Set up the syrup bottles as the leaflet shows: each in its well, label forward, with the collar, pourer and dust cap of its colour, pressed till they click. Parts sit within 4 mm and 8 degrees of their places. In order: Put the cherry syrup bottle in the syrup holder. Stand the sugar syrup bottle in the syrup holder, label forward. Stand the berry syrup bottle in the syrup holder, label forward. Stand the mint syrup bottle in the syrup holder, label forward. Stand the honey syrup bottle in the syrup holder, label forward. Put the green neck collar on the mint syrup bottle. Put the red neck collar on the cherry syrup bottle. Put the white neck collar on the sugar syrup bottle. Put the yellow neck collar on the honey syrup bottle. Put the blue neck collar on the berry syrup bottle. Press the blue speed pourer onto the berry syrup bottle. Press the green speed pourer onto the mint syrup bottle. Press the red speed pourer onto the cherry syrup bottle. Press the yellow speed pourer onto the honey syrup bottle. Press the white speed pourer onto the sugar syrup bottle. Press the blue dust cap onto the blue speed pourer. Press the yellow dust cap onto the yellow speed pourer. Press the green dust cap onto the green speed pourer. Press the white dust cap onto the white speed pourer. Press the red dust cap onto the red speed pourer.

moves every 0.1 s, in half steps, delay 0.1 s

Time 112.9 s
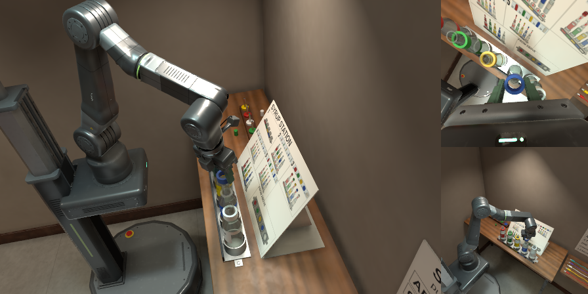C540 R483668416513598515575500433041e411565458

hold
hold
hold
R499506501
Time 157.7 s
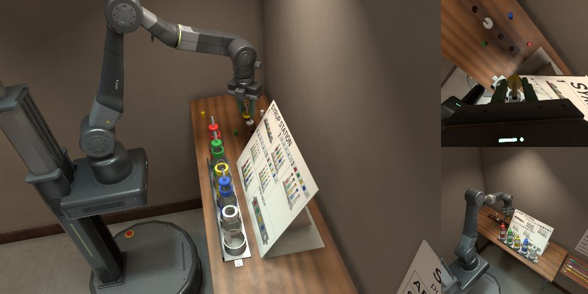C540 R503671488500600501585500447033e421569488

R482478397
R473480397
R466478401
R459478405
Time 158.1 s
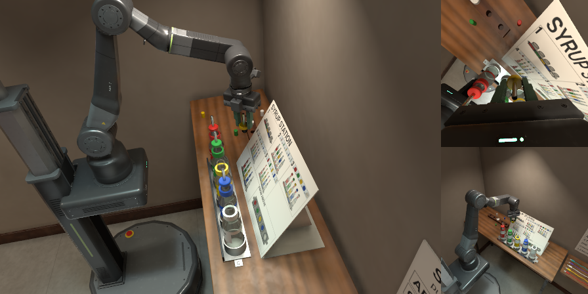C540 R498667469500600501585500447033e416566479

R450480407
R444480410
R441482413
R443486417
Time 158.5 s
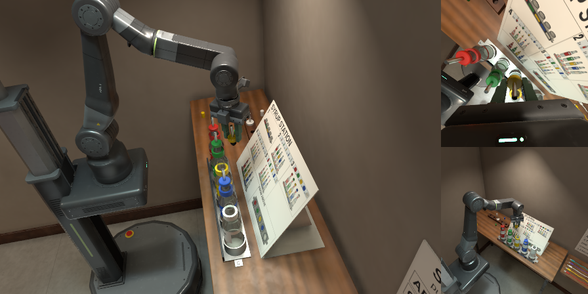C540 R486663447500600501585500447033e408562473

R452500430
R464508449
R481508474
R493502493
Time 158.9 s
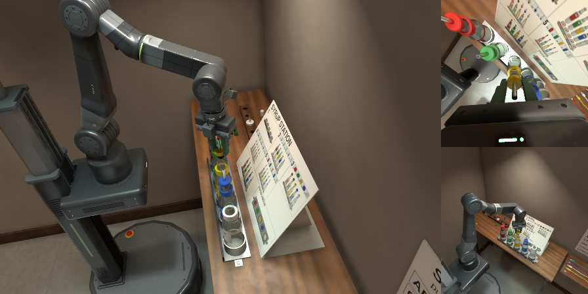C540 R480664438500600501585500447033e405561470

hold
hold
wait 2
R498500504
hold
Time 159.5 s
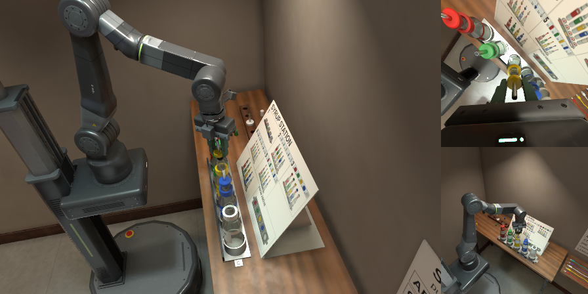C540 R480664438500600500585500447033e405561470

hold
hold
R497506503
R497514503
R499520501
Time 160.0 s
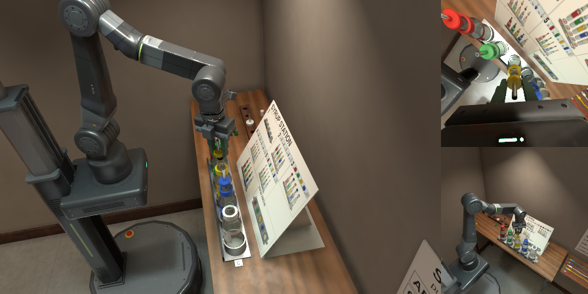C540 R479666438500600500585500447033e405562470

R499524501
R499526501
R497524500
R497520500
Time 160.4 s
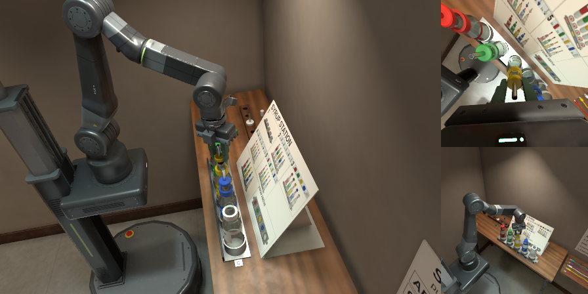C540 R480671438500600500585500447033e408563469

R499518501
R499514501
R499514501
R499514501
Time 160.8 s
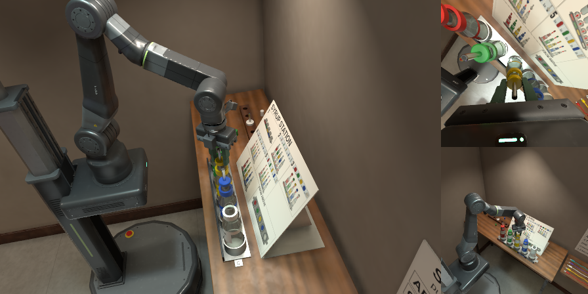C540 R480673438500600500585500447033e409563469

R499512501
R499506501
R499498501
R499492501
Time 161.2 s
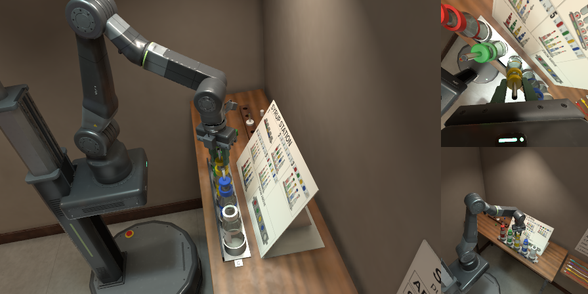C540 R480673438500600500585500447033e409563469

R499488501
R499488501
hold
hold
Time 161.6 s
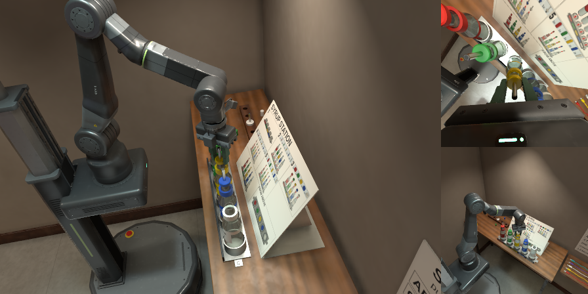C540 R480672438500600500585500447033e408563469

hold
R499504501
R499508501500500500519
R497506503
hold
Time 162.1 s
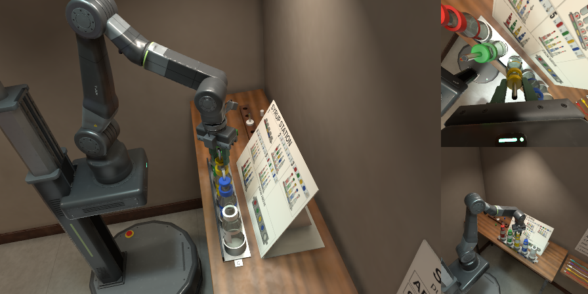C540 R480673438500600500585500447033e409563469

hold
R497500500
hold
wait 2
R499470501
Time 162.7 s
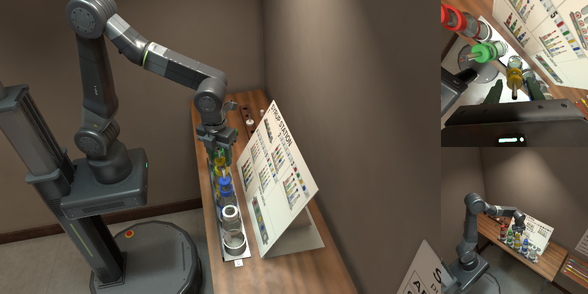C540 R479673438500600500585500447052e409563469

R500438503500500500503
R500414511
R503410524
R512426551
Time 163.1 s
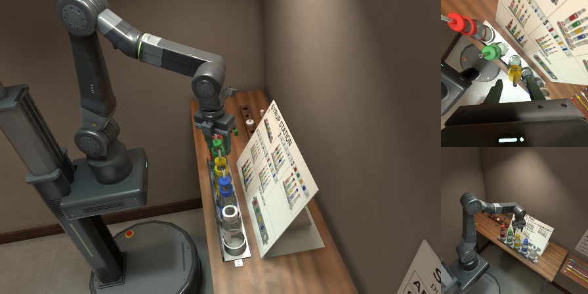C540 R480655442500600500585500447055e401560471

R520454577
R524490594
R526516599500500500500
R524532597
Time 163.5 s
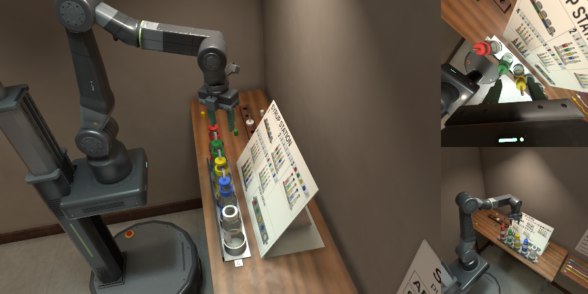C540 R485653459500600500585500447055e401560476

R523538596
R523540596
R523540596
R524538594
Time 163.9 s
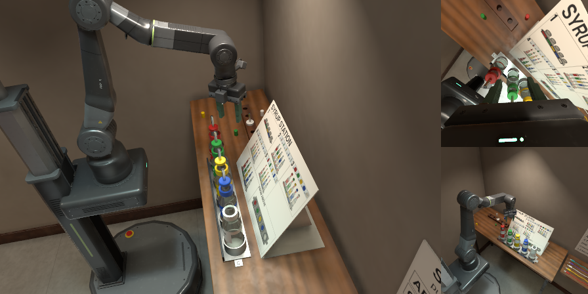C540 R491662479500600499585500447055e407562482

R523540593
R523540593
R524538594
R524538594
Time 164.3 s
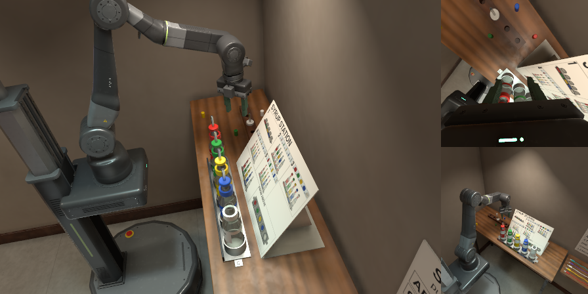C540 R497671502500600499585500447055e416566491

R523538593
R523538593
R523540593
R522544591
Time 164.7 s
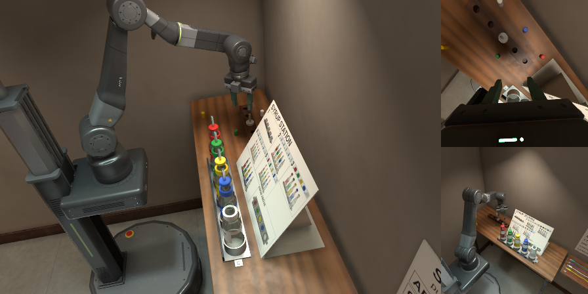C540 R502680522500600499585500447055e424573501

R521548587
R519556580
R517564571
R512564549
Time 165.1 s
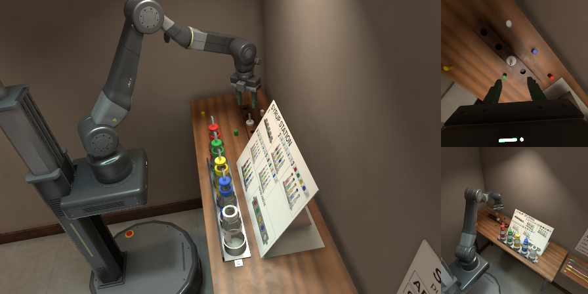C540 R507693539500600499585500447055e433582513

R506554524
R501530507
R497510500
hold
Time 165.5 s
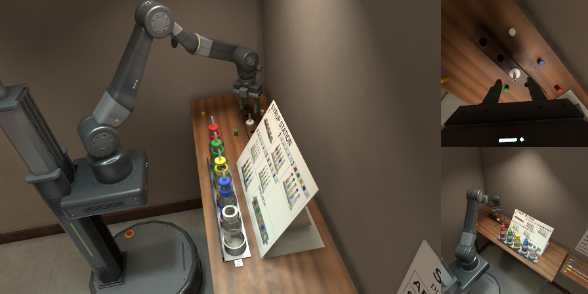C540 R507699541500600500585500447055e436586516

hold
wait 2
R499496496
hold
R499498496
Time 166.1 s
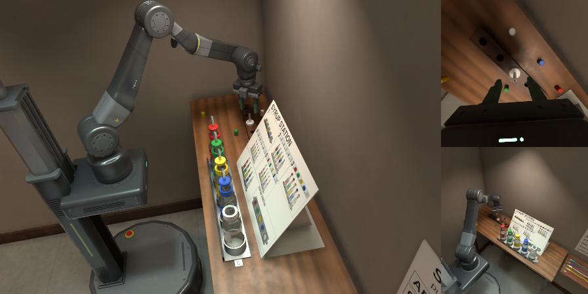C540 R507699541500600500585500447055e436586516

hold
hold
hold
R497520497
R496542498
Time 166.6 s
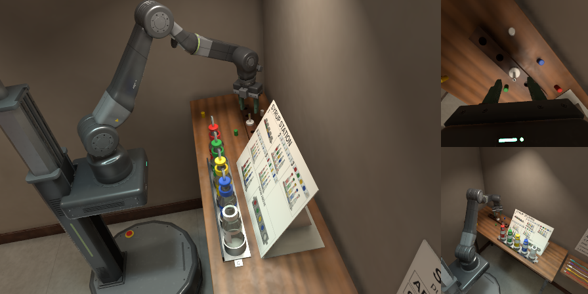C540 R507702540500600500585500447055e437586516

R497556500
R499556499
R499548499
R499536499
